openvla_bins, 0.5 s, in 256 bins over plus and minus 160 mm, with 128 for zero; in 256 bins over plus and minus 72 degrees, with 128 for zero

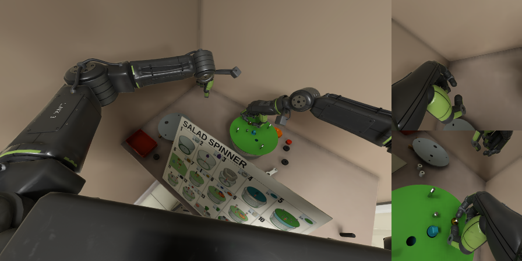R 237 -32 631, -3 57 82, -76 -55 35, 8, tips 18 30 107, 19 62 108, 6 45 63, -10 43 56, -22 42 51. L 51 -169 640, 0 55 84, -15 83 -54, 9, tips 17 -30 106, 18 -65 108, 6 -44 74, -10 -40 66, -22 -39 60. Base. Head 9 56. Camera 609, 0 -56 -83

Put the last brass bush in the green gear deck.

129 112 104 128 128 129 19 127 128 128 127 128 128 128 128 135 128 126 134 128 127 133 128 128 128 128 128 128 26 128 128 128 128 128 128 128 128 128 128 128 128 128 128 128 128 128 128 128 128
